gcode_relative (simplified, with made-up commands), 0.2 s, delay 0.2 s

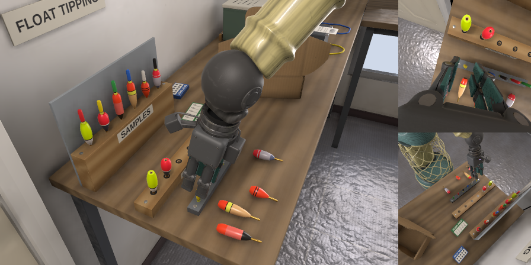R 762 -70 889, 25 -4 -97, -10 -99 1, 33. Camera 603 321 1333, 29 -73 -62, -94 -35 -3

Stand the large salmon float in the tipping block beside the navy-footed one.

G91 G1 X-13.8 Y10.3 Z0.2 A0.8 B8.1 C0.5 S32.8
